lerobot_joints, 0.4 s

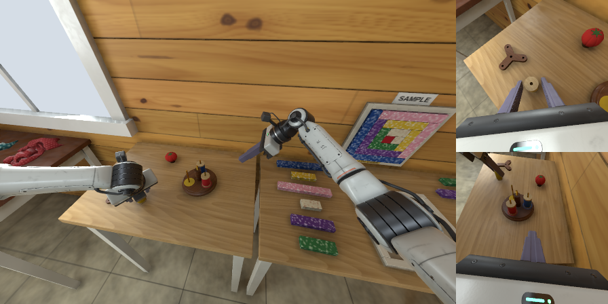R joints 66 3 -43 46 -106 79 -58, 622 46 119, 5 64 -76, 100 -8 0, 0. L joints 83 69 -110 121 -137 84 118, 432 419 41, 31 45 -84, 82 -57 0, 50. Torso joints 365. Base. Camera 153 16 544, 75 15 -64, 19 -98 0
{"right_j1.pos": 65.7, "right_j2.pos": 3.3, "right_j3.pos": -43.0, "right_j4.pos": 46.4, "right_j5.pos": -105.5, "right_j6.pos": 78.9, "right_j7.pos": -58.3, "right_grip.pos": 0, "left_j1.pos": 83.3, "left_j2.pos": 68.5, "left_j3.pos": -109.6, "left_j4.pos": 121.0, "left_j5.pos": -137.1, "left_j6.pos": 84.0, "left_j7.pos": 118.3, "left_grip.pos": 39, "t1.pos": 365.0, "forward.pos": 0.0, "left.pos": 0.0, "turn_left.pos": 0.0}

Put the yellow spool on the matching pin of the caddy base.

{"right_j1.pos": 65.7, "right_j2.pos": 3.3, "right_j3.pos": -43.0, "right_j4.pos": 46.4, "right_j5.pos": -105.5, "right_j6.pos": 78.9, "right_j7.pos": -58.3, "right_grip.pos": 0, "left_j1.pos": 83.0, "left_j2.pos": 68.5, "left_j3.pos": -109.7, "left_j4.pos": 120.9, "left_j5.pos": -137.4, "left_j6.pos": 83.6, "left_j7.pos": 118.3, "left_grip.pos": 24, "t1.pos": 365.0, "forward.pos": 0.0, "left.pos": 0.0, "turn_left.pos": 0.0}
